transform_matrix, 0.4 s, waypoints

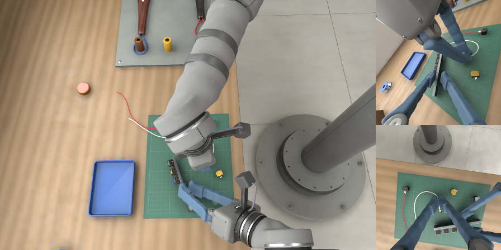R 577 18 22, -16 0 -99, -1 100 0, 0. L 637 81 27, 51 -66 -55, -78 -9 -62, 13. Camera 648 193 696, -8 -37 -93, -96 29 -3
right matrix: -0.987 -0.015 -0.159 0.577 -0.014 1.000 -0.003 0.018 0.159 0.000 -0.987 0.022; gripper: 0.000
left matrix: -0.361 -0.780 0.511 0.637 -0.748 -0.085 -0.659 0.081 0.557 -0.620 -0.552 0.027; gripper: 0.013

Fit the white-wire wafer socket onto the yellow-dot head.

right matrix: -0.987 -0.015 -0.159 0.577 -0.015 1.000 -0.003 0.019 0.159 0.000 -0.987 0.021
left matrix: -0.359 -0.783 0.508 0.622 -0.747 -0.086 -0.660 0.080 0.560 -0.615 -0.554 0.026; gripper: 0.014
